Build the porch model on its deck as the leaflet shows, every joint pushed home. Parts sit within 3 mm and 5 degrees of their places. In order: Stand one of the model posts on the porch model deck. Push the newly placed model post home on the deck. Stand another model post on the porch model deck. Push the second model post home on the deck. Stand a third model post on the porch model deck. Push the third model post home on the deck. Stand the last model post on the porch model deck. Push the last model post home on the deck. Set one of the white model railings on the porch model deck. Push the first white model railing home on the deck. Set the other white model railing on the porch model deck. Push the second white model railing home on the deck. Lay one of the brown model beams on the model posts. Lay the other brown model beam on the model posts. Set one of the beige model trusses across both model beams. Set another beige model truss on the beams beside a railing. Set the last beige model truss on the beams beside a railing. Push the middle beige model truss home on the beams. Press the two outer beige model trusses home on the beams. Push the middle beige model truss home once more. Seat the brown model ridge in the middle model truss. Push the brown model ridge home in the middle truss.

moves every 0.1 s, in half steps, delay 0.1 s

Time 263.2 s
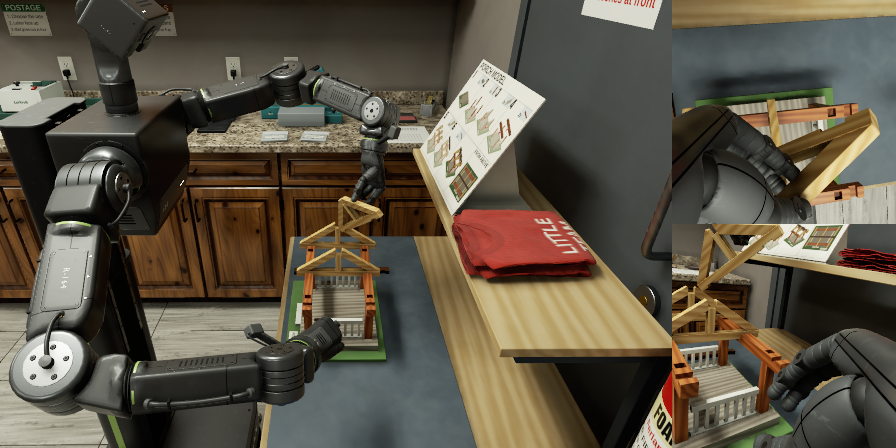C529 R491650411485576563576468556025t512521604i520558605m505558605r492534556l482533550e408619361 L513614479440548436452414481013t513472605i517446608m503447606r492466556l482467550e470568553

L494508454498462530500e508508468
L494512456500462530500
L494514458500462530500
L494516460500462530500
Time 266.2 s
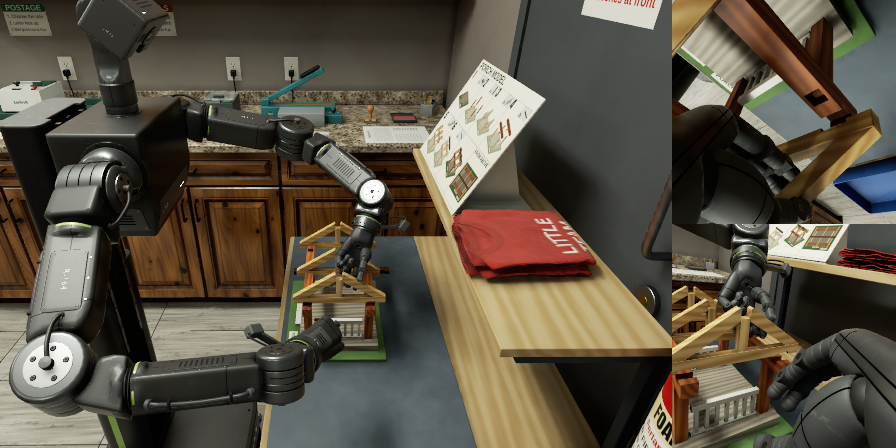C529 R491650411485576563576468556025t512521604i520558605m505558605r492534556l482533550e408619361 L512647451492516402546413482013t513472605i517446608m503447606r492466556l482467550e473599539

hold
hold
L496502502
hold
L496506502
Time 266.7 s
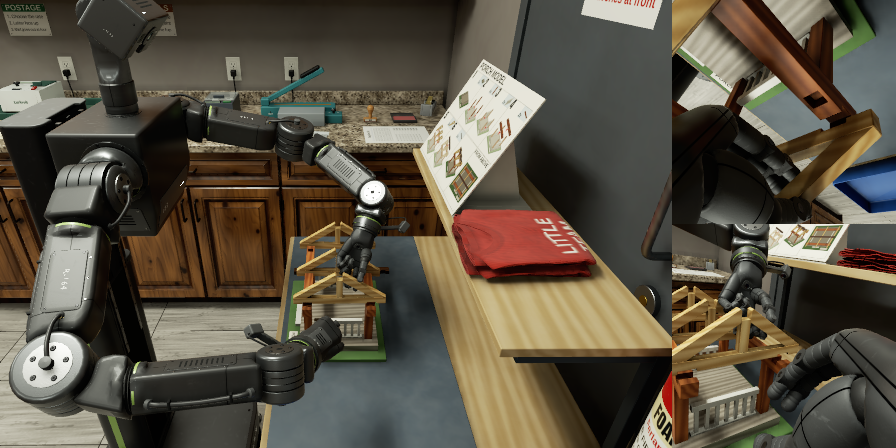C529 R491650411485576563576468556025t512521604i520558605m505558605r492534556l482533550e408619361 L512647450492516402546413482013t513472605i517446608m503447606r492466556l482467550e473599539

L496506502
L496508502498500502500
L498510502
L498512502
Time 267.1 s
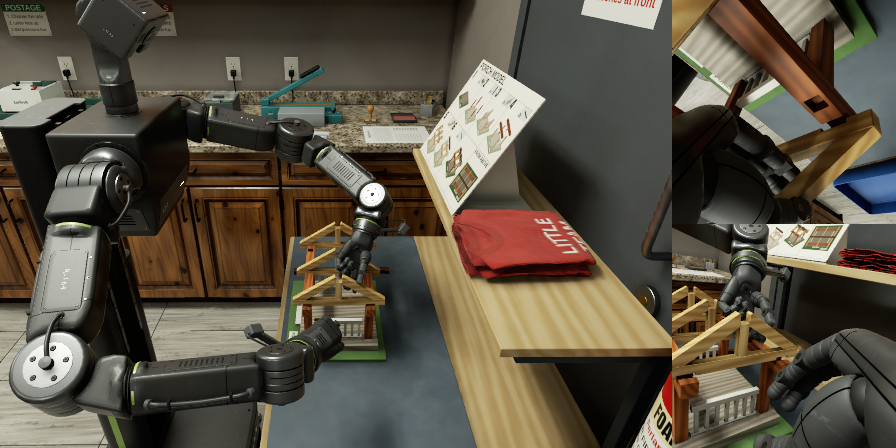C529 R491650411485576563576468556025t512521604i520558605m505558605r492534556l482533550e408619361 L512649450492515402547413483013t513472605i517446608m503447606r492466556l482467550e473600539

L498512502
L496512502
L496512502
L498510502
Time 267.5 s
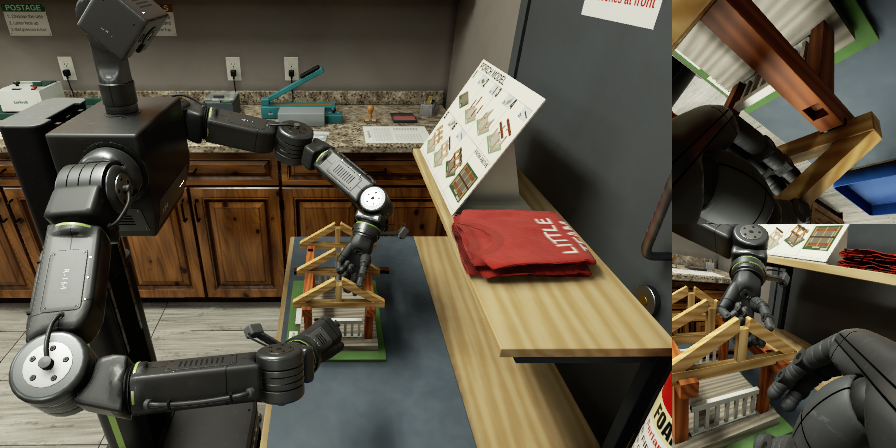C529 R491650411485576563576468556025t512521604i520558605m505558605r492534556l482533550e408619361 L512651450492515401547414483013t512473605i517447608m503448606r492466556l482467550e472602538

Li500503500m500501500
Lm500503500
hold
Lm500503499
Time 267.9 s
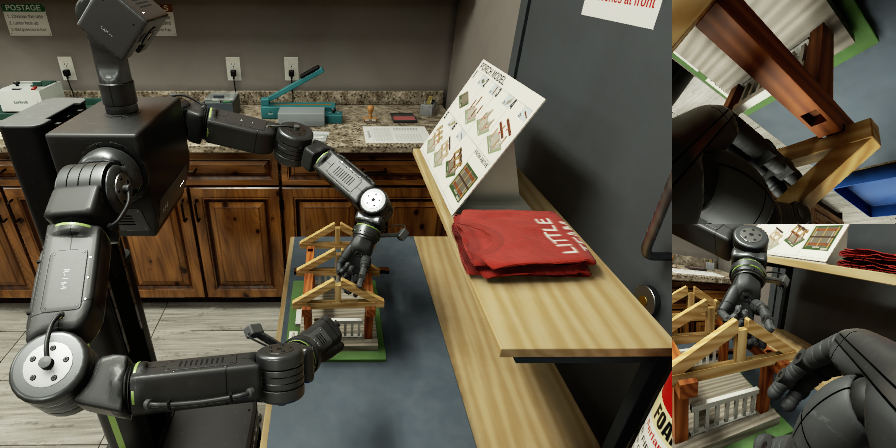C529 R491650411485576563576468556025t512521604i520558605m505558605r492534556l482533550e408619361 L512652450492515401547414483013t511475606i517449608m503450606r492466556l482467550e472602538

Li499503499
Lt501496500i500501500m500501500
Lt500499500i500499500m500499500
Lt500501500i500498500
L498498502t500501499i499498500m500498500
L498496508t500502499i499494500m500497500
L500492522t501502499i499491501m500496500
L500492536t501506499i500488498m500492500
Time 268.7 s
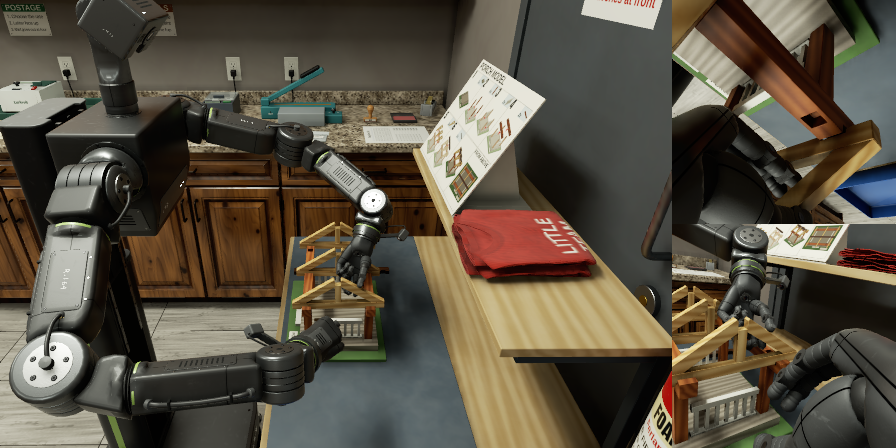C529 R491650411485576563576468556025t512521604i520558605m505558605r492534556l482533550e408619361 L512652451492515401547414483017t511478605i516449608m503447606r492466556l482467550e472602539

L502492544t501505500i502493498m501492500
L500492538t501502499i503492498m502496499
Lt501499500i503498499
hold
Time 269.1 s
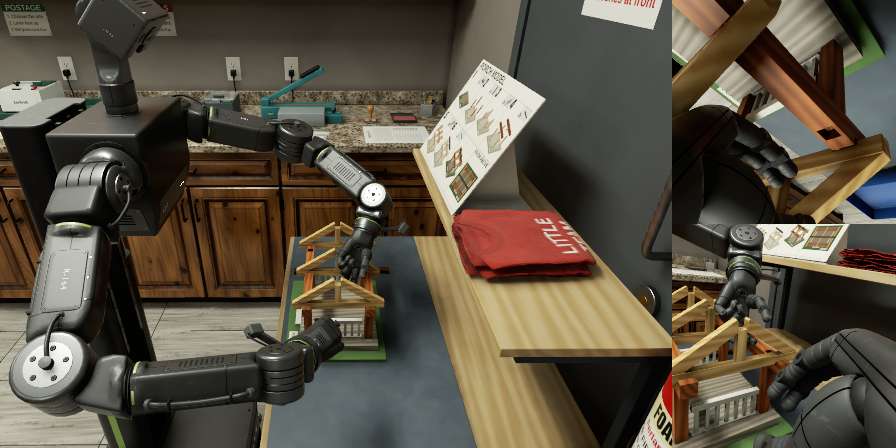C529 R491650411485576563576468556025t512521604i520558605m505558605r492534556l482533550e408619361 L513651457492515401547414483030t512482605i518439606m504440605r492466556l482467550e472601544

Li501502499m501500500
hold
Li500501500
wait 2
L496498506
hold
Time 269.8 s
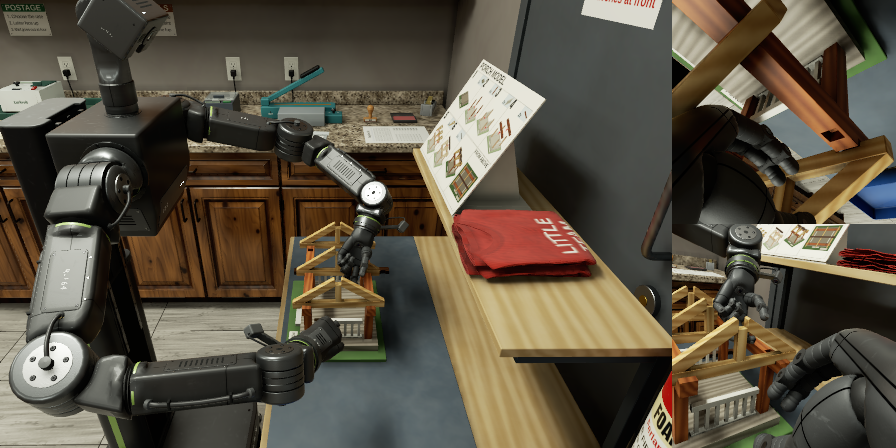C529 R491650411485576563576468556025t512521604i520558605m505558605r492534556l482533550e408619361 L513651457492515401547414483028t512481605i519441606m505441605r492466556l482467550e472601544

hold
hold
R498496506494506500500t500498500i500502500m500502500 L498488510502506494500
R500494510488514502500 L500476518506512488500e506472500
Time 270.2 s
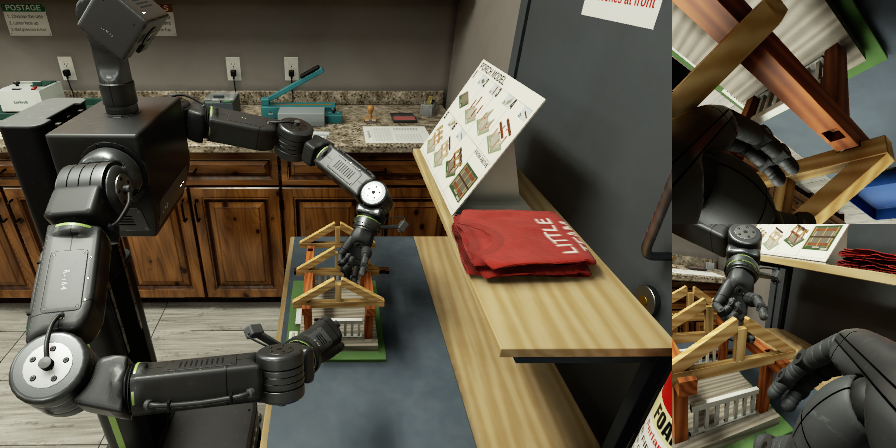C529 R491650411485576563577469556025t512520604i520558605m505558605r492534556l482533550e408619361 L513650458491516402547413482028t512481605i519441606m505441605r492466556l482467550e472601544

R502488522478522504500 L500460526510520480500e508454504
R504482538470528504500 L500448534514528474500
R508476552466532504500 L500446540516532472500
R510472564466534504500 L500446542516534470500
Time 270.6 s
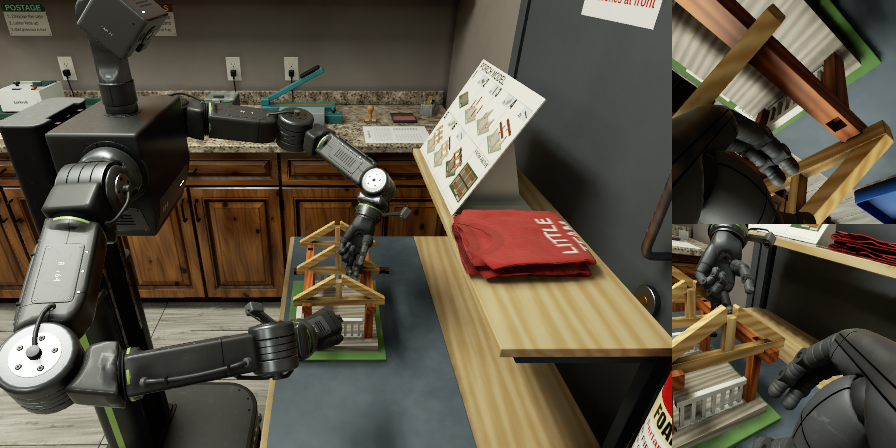C529 R493648416491585552585479548029t512519604i520560605m505560605r492534556l482533550e407610357 L513643463480525405531410470028t512481605i519441606m505441605r492466556l482467550e473592546

R514468574466534504500 L498450542516534470500
R518468580466534504500 L496454540516534470500
R522466582466536502500 L494460542516534470500
R524466584466536502500 L494464544516534468500e496444516
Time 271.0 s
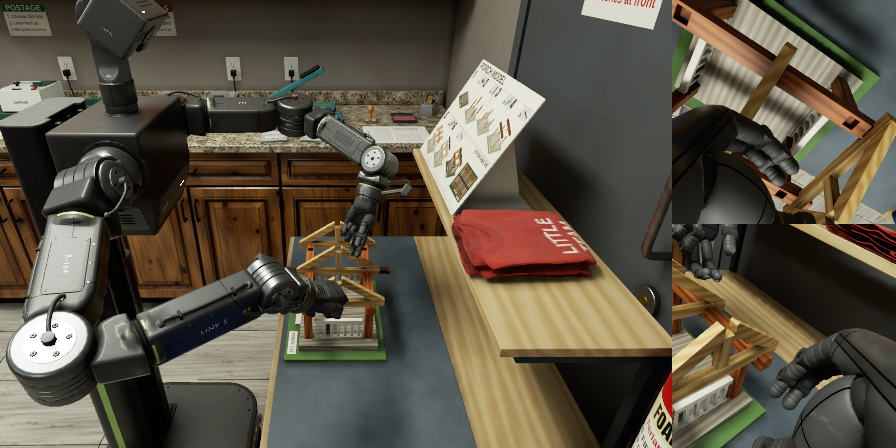C529 R495644428497594534594491534029t512519604i520560605m505560605r492534556l482533550e416611359 L512636470467538414508410457028t512481605i519441606m505441605r492466556l482467550e473584549

R524470582464538502500 L492468546516534468500e494438516
R522472580464536502500e620536575 L492472544516534470500e492438514
R518478574468534502500e624474557 L492478542516532472500e490444510
R514484564470528502500e624400535 L490482538514530474500e490448508
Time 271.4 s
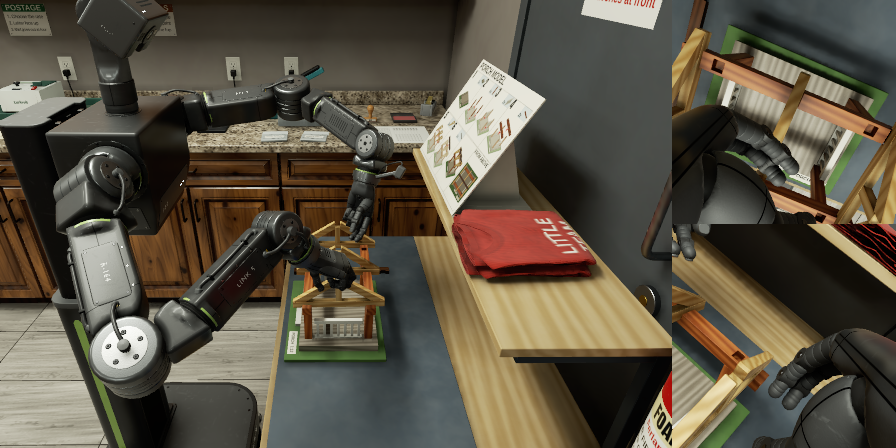C529 R499640440500599517598497517029t512519604i520560605m505560605r492534556l482533550e429619368 L511632477460551424485414451028t512481605i519441606m505441605r492466556l482467550e472576552

R510494550474524502500e610362527 L490484538514528474500e488454512
R508502532478522502500e588366526 L488486540514530474500
R506504516484516502500e558400524 L488488542516532472500
Re530440514 L486492542516534470500
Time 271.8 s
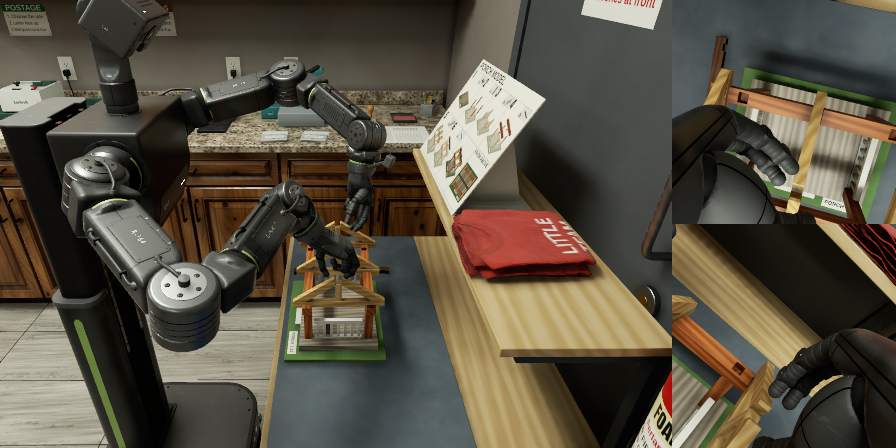C529 R501640448500600501600500502029t512519604i520560605m505560605r492534556l482533550e451596375 L509630485457565438460424448028t512481605i519441606m505441605r492466556l482467550e469566556

R500500502 L486494542518534470500
R498500500 L484496542518534470500
L484498540516534470500
L484502540516534470500
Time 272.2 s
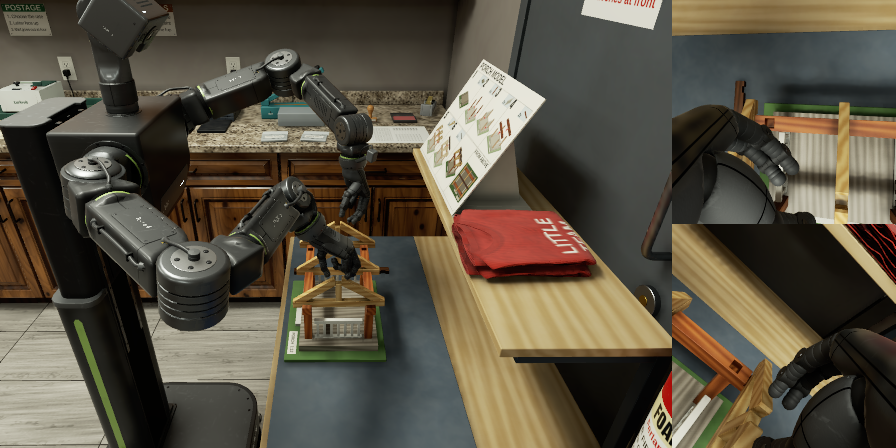C529 R502640448500600500600500501029t512519604i520560605m505560605r492534556l482533550e452593376 L507630492459579454437439452028t512481605i519441606m505441605r492466556l482467550e466560560

L486504538516534468500
L486506536516534468500
L486508534516534470500
L484510532518534470500
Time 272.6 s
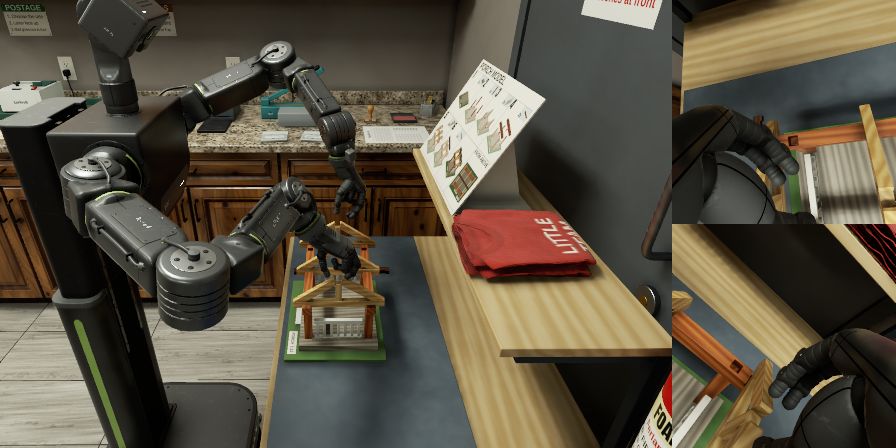C529 R502640448500600500600500501029t512519604i520560605m505560605r492534556l482533550e452593376 L505631499467589469419456461028t512481605i519441606m505441605r492466556l482467550e462557565

L484512530518534470500
L484514528516534468500
L486516526516534470500
L486518524516534470500
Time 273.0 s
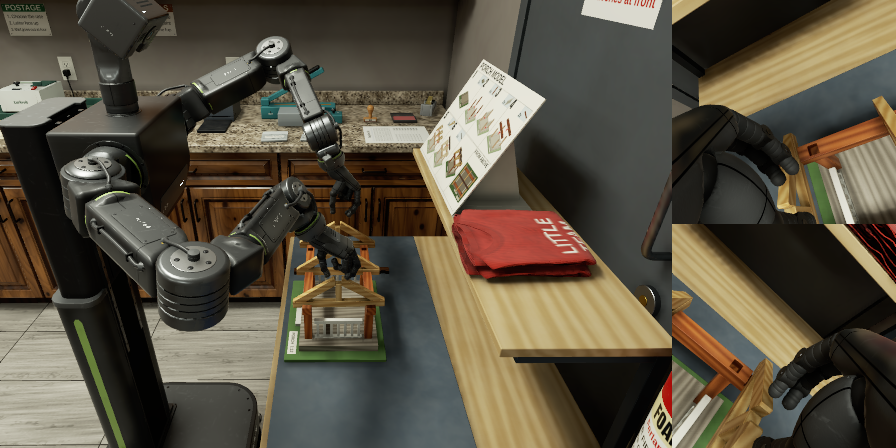C529 R502640448500600500600500501029t512519604i520560605m505560605r492534556l482533550e452593376 L504634505479597485406476476028t512481605i519441606m505441605r492466556l482467550e460555569

L488518522516534470500e494522528
L488522520516532470500e498532528
L488524516514528474500e500536526
L490526514510520480500e502534516
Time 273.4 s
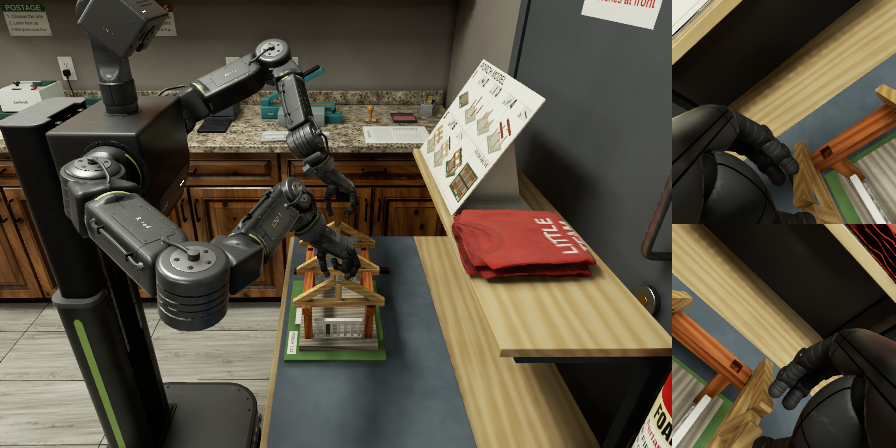C529 R502640448500600500600500501029t512519604i520560605m505560605r492534556l482533550e452593376 L502638509494600497400494493028t512481605i519441606m505441605r492466556l482467550e459559573

L492522508506514488500e502528512
hold
hold
hold
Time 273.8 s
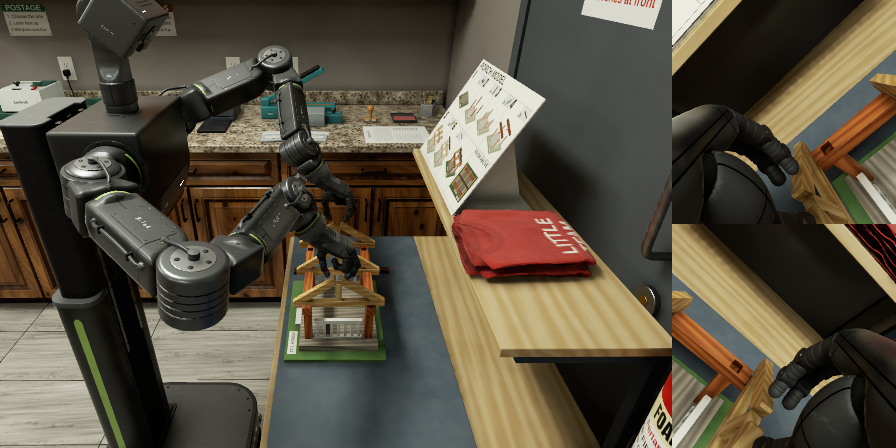C529 R502640448500600500600500501029t512519604i520560605m505560605r492534556l482533550e452593376 L502641510500600499400500499028t512481605i519441606m505441605r492466556l482467550e459562575

hold
L498498502
L498500502
R498506504 L498506504500498498500
R500514506e506500506 L498514504
R500520508e508494506 L498518504502498498500
R500518506e508494508 L498518504
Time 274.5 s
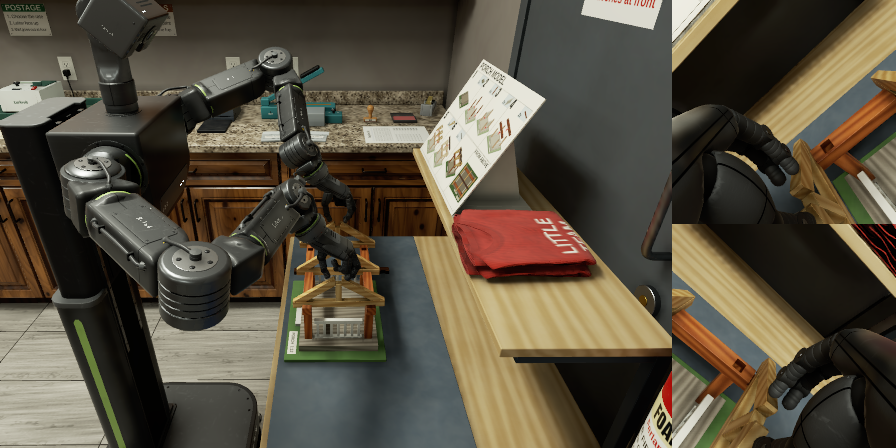C529 R502642449500600500600500501029t512519604i520560605m505560605r492534556l482533550e453593376 L502643510500600500400500499028t512481605i519441606m505441605r492466556l482467550e459564575

R498516504e506494506 L498514502
R498516502e506492506 L498512500
R496518502e504492502
R498518502t501501500e504492502 L498510502
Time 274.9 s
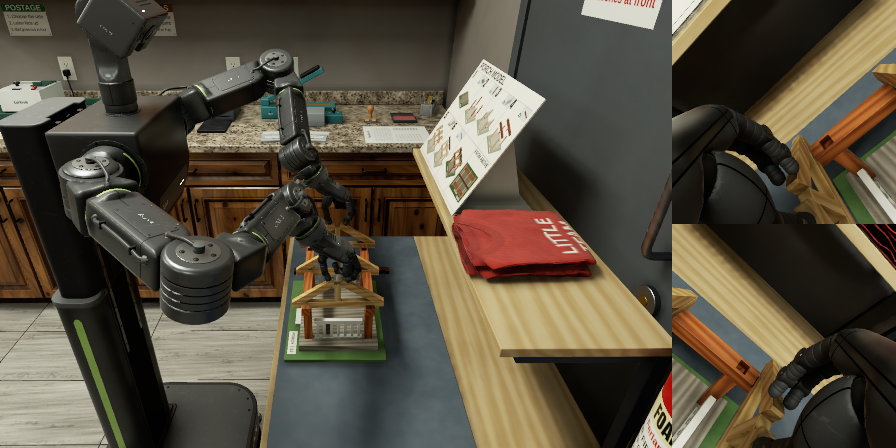C529 R502644449501600500600499501030t512518604i520560605m505561605r492534556l482533550e454591377 L502644510501600500400501498028t512481605i519441606m505440605r492466556l482467550e460565575

R498506502e504486502 L498506502t501499500i501500500m500501501
R498502500e504482502 L498502502
R498500500t501505500i500498500m500498500 L498500500m500502501
Rt501508499i499496499m500496499r500500498l500500498 Lt501498499
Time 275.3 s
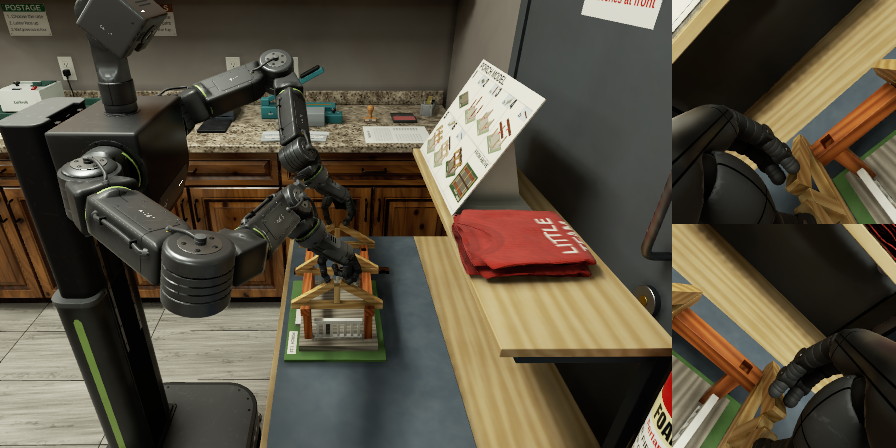C529 R502644449500600500600500501030t512518604i520560605m505562605r492534556l482533550e454589377 L502644510501600500400501498029t512482605i520441606m506440605r492466556l482467550e460565575

Lt501497499
Rt501508499i500496499m500495499r500500497l501500498
Rm500496499l501500498 Lm499502500
Rr500500498
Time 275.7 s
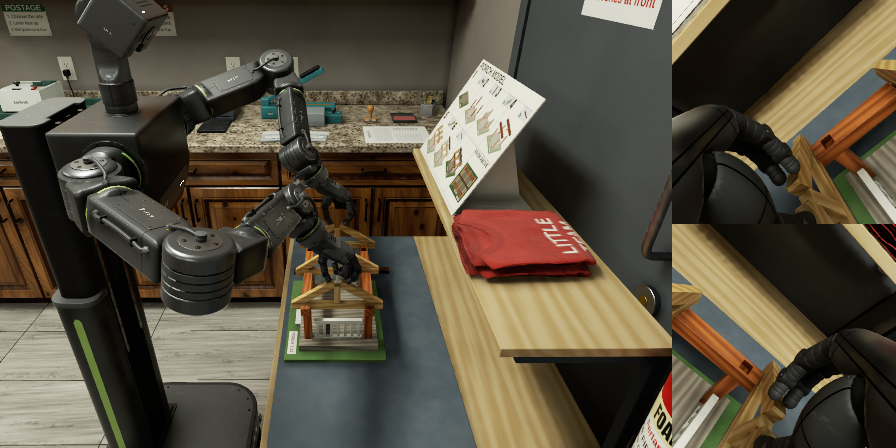C529 R502644449500600500600500501027t512520604i520558605m505561605r492534553l482533548e455588377 L502644510501600500400501498028t513481604i520441606m506440606r492466556l482467550e460564575

Rt501505499i500498500m500498500r500500498l500500498 Lm499502499
R500504502t501503499i500501500r500501498 L498504500t500498500
R500506504t501502500m500499500l500501499e504494502 L496506500498500502500m500502499
R502508504t501501500r500501500l500501500e506486504 L496506500m500503499
Rt501501500i500501500r500500501l500500501e506488506
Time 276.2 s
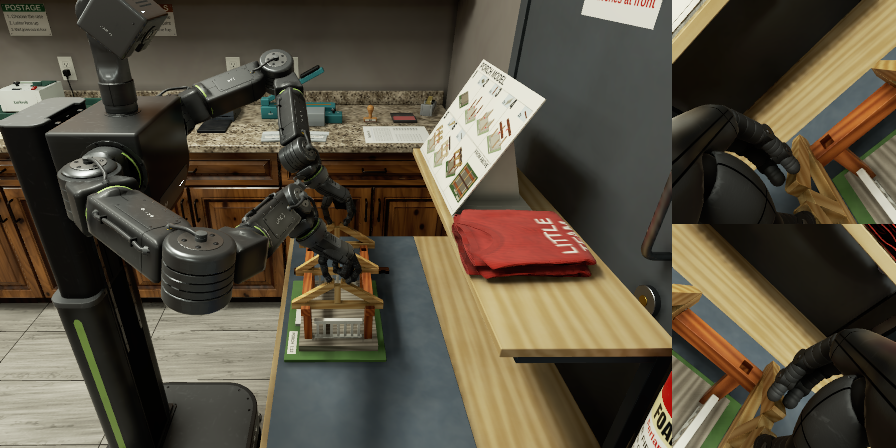C529 R502644449500600500600500501026t512520604i520557605m505561605r492534551l482533546e455587378 L502644510501600500400501498027t512480604i520441606m505440605r492466556l482467550e460565575

Rt501501500r500500502 L498508502500502502500m501503500
Rt501500500l500500502 Li499501500m501504500
Rt501502499r500500502
Rt501503499r500500501
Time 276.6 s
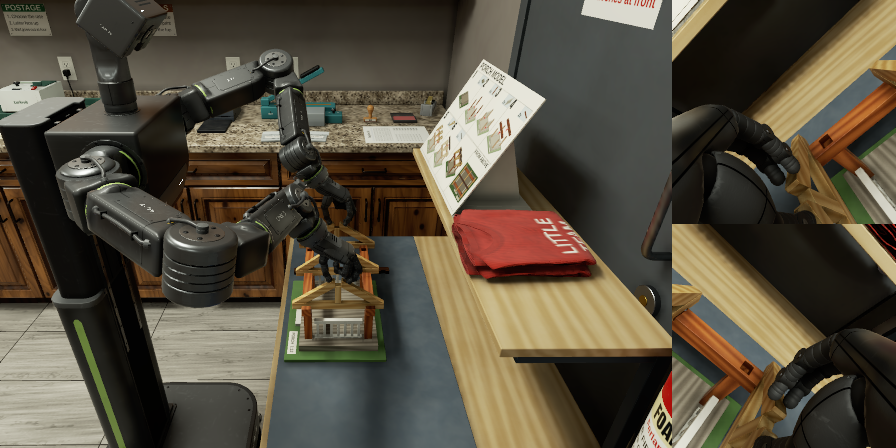C529 R502644450500600500600500501027t512519604i520557605m505561605r492534553l482533548e455586378 L502644510500600500400500499028t513481604i520441606m505440605r492466556l482467550e460565575

Rt501505499i500498500m500498500r500500499l500500499
Rt502508499m500497500 Lt499498500
R498508500r500500498 Li500500499
Ri499499500l501500499 L498510498t499497500
R500510498
Rr500501499l500501499 L500510496
R502510496t501506499r500501498l500501498 L500510496t499497500m500504499
